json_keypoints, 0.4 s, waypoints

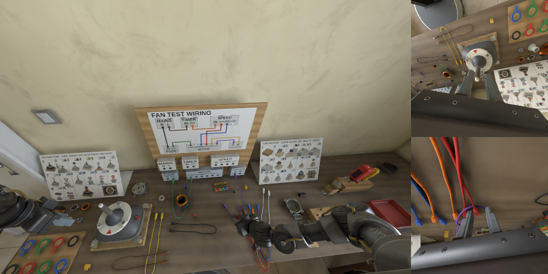R 383 -207 20, 54 21 -81, -37 93 0, 28. L 325 450 351, 18 -10 -98, 47 88 -1, 28. Base. Camera 132 -5 864, 74 -6 -67, -7 -100 0
{"right": {"points": [317.9, -232.8, 118.0, 391.6, -229.5, 20.3, 374.0, -185.0, 20.3]}, "left": {"points": [304.1, 461.7, 469.0, 336.4, 470.7, 351.3, 313.8, 428.7, 351.6]}, "base": [0.0, 0.0, 0.000]}

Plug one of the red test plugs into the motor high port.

{"right": {"points": [318.3, -236.0, 122.0, 391.6, -231.6, 24.1, 373.3, -187.2, 24.2]}, "left": {"points": [304.8, 461.3, 469.7, 337.2, 470.3, 352.1, 314.8, 428.3, 352.3]}, "base": [0.1, 0.0, 0.000]}
